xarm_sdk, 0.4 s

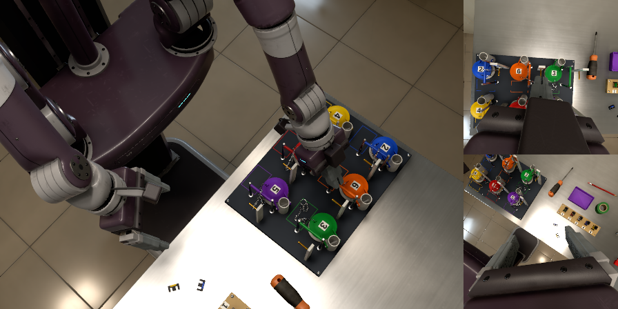R 324 -158 300, 33 28 -90, 68 -73 3, 94. L 501 145 157, 48 -5 -87, -11 -99 0, 2. Base. Camera 616 -226 1121, -30 27 -92, 76 65 -6
right.set_servo_cartesian([324.3, -158.4, 300.3, 178.3, -25.6, 44.0])
right.set_gripper_position(850)
left.set_servo_cartesian([500.7, 144.7, 157.4, -179.9, -29.1, -6.2])
left.set_gripper_position(19)
base.move(0.0, 0.0, 0.0)

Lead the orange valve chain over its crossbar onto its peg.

right.set_servo_cartesian([324.4, -158.4, 300.7, 178.2, -25.6, 44.1])
left.set_servo_cartesian([495.1, 137.3, 148.8, -179.9, -28.9, -6.8])
left.set_gripper_position(0)
base.move(0.0, -0.1, 0.0)
